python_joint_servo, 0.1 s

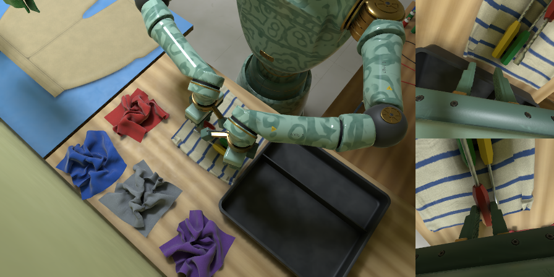R joints 102 7 -95 83 122 -105 20, 515 13 63, 0 -4 -100, 100 -1 0, 20. L joints 108 35 -97 93 125 -103 18, 557 169 92, 0 1 -100, -95 -31 0, 32. Torso joints 214. Base. Camera 856 304 933, -32 -26 -91, -65 76 1
right.servo_j([1.788, 0.119, -1.663, 1.451, 2.128, -1.835, 0.353])
right.gripper.move(0.020)
left.servo_j([1.883, 0.603, -1.698, 1.621, 2.176, -1.792, 0.314])
left.gripper.move(0.032)
torso.move(0.214)
base.move(0.000, 0.000, 0.000)

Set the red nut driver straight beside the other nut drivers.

right.servo_j([1.784, 0.112, -1.664, 1.446, 2.123, -1.832, 0.352])
right.gripper.move(0.007)
left.servo_j([1.881, 0.616, -1.697, 1.595, 2.179, -1.795, 0.303])
